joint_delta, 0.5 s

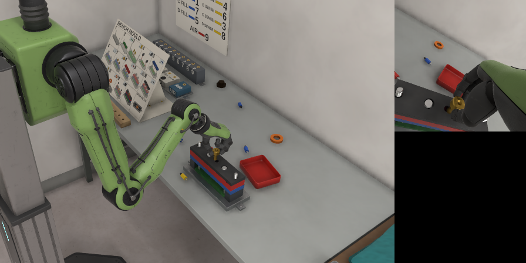R joints 1 13 125 -90 22, 462 -232 154, 3 0 -100, 95 -30 3, 18, tips 14 31 124, 24 65 125, 6 64 125, -10 43 55. Torso joints 791. Base. Camera -324 -1056 1085, 52 61 -60, 77 -64 2

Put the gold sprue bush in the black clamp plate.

R485498479559476485t502515495i498490497m500495498r500500500 B500500500
